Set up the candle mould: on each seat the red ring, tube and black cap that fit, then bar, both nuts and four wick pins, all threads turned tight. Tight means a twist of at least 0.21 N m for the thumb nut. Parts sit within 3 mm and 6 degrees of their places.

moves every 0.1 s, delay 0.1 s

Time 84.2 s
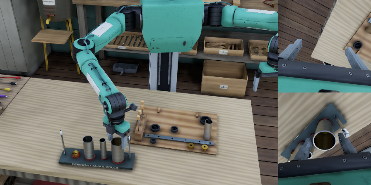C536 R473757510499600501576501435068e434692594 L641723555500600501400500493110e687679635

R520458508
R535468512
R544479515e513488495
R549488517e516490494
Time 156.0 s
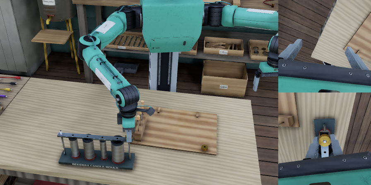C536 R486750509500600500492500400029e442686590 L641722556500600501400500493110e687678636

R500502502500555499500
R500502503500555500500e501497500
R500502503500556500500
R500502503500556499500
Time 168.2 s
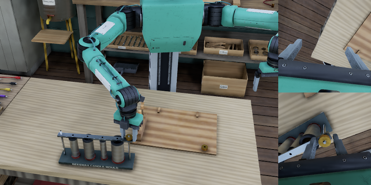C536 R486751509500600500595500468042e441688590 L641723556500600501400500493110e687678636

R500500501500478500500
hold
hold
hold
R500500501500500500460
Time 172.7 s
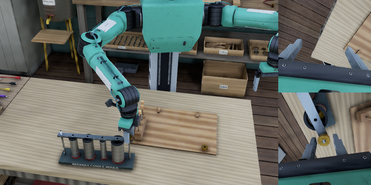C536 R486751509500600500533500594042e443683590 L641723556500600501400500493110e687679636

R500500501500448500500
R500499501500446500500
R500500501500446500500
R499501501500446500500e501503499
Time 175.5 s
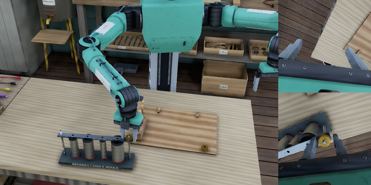C536 R486751509500600500594500466042e441688590 L641723556500600501400500493110e687679636

hold
hold
hold
R500500501500504500500
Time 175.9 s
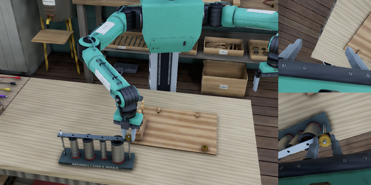C536 R486751509500600500594500466029e441688590 L641723556500600501400500493110e687679636

R500500501500523500500
R500500501500544500500e502500499
R500500501500555500500
R500500501500557500500e502498500
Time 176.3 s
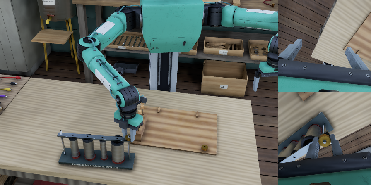C536 R486751509500600500579500438029e441688590 L641722556500600501400500493110e687678636

R500500501500557499500
R500500502500557499500e501496500
R500500502500557499500
R500500502500558500500
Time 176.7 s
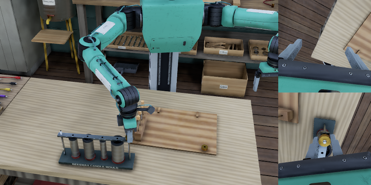C536 R486751509500600500508500400029e442687590 L641723555500600501400500493110e687679636

R500500502500558500500
R500500502500557499500e502498498
R500500502500557499500
R500500502500557499500
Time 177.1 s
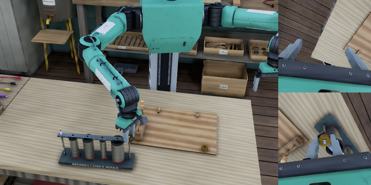C536 R486751509500600500432500427029e442686590 L641722555500600501400500493110e687679636

R500500503500557500500e501498500
R500500503500557499500
R500500503500557499500e501496500
R500500503500557499500
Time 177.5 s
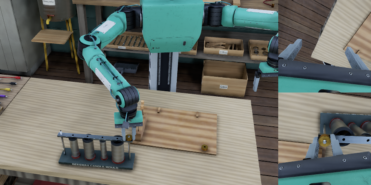C536 R486751509500600500400500500029e442685590 L641723555500600501400500493110e687678636

R500500503501557499500
R501500503500558499500e501500499
R501500502500558499500
R501500502500557499500e503495499
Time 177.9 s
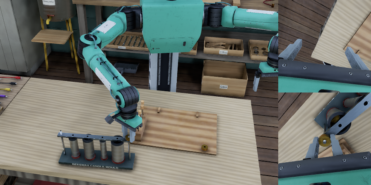C536 R486751509499600500433500574029e442684590 L641722555500600501400500493110e687679636

R501500502500557499500
R501500502500557499500
R501500502500557499500
R501500502500553499500e502497499
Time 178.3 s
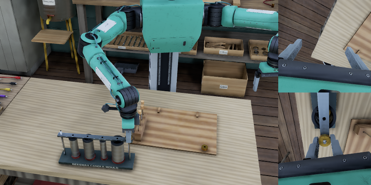C536 R486751509500600500509500600029e442683590 L641723556500600501400500493110e687679636

R501500502500534499500
R501500502500513500500
hold
hold
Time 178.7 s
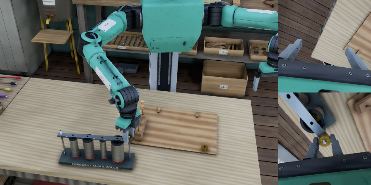C536 R486751509500600500556500583029e443682590 L641723556500600501400500493110e687679636

R501500501500500500513
hold
hold
hold
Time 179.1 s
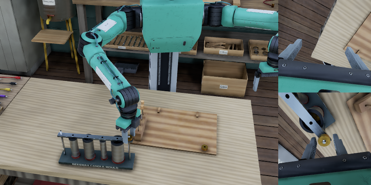C536 R486751509500600500557500582042e443682590 L641723556500600501400500493110e687679636

R499499501499496500500
R499499501499478500500
R500499501500458500500
R500501501500448500500e502504498
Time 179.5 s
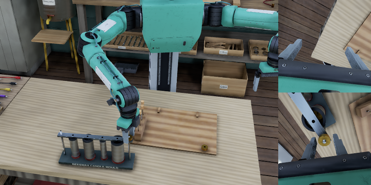C536 R486751509500600500538500592042e442682590 L641722556500600501400500493110e687679636

R500501501500446500500
R499500502500445500500
R500499502500445500500e501502499
R499500501500446501500
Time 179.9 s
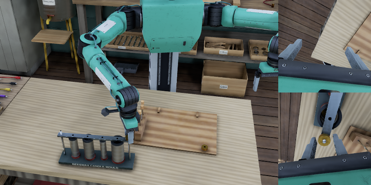C536 R486751509500600500462500592042e442684590 L641722556500600501400500493110e687679636

R500499501500446501500
R500500501500446500500e501502500
R500500501500446500500
R499500501500446500500
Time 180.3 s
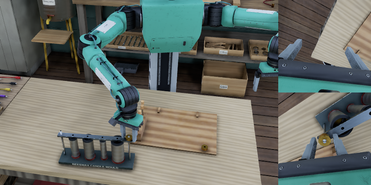C536 R486751509500600500408500539042e442685590 L641723556500600501400500493110e687679636

R500500501500445500500
R499500501500446500500e502502498
R499500501500446501500
R500499501500446500500
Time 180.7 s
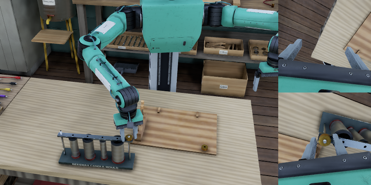C536 R486751509500600500407500462042e442686590 L641722555500600501400500493110e687679636

R500500501500445500500e501503500
R500500501499446500500
R500500501499446500500e501500499
R500500501500446501500
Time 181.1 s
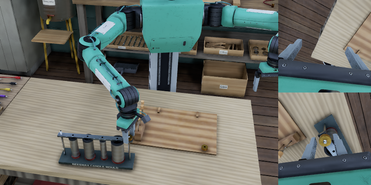C536 R486751509500600500461500408042e441687590 L641723556500600501400500493110e687679636

R499499501500445501500
R500500501500445500500e501502500
R499500501500446500500
R500499501500446500500
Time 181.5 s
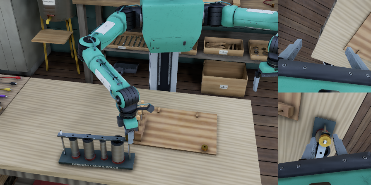C536 R486751509500600500538500408042e441687590 L641723556500600501400500493110e687678636

R500499501500449500500e501502500
R500500501500467500500
hold
hold
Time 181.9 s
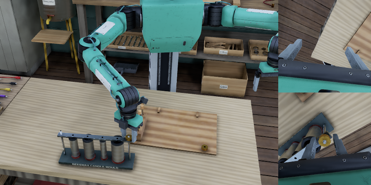C536 R486751509500600501583500444042e442688590 L641722556500600501400500493110e687678636

hold
R499500501499500500460
hold
hold
hold
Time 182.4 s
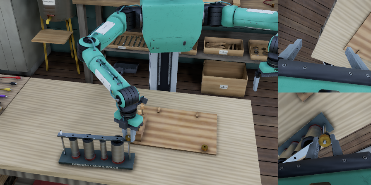C536 R486751509500600500583500444029e441688590 L641723556500600501400500493110e687678636

R500500501500512500500
R500500501500533500500e502497500
R500500501500548499500
R500500501500553499500
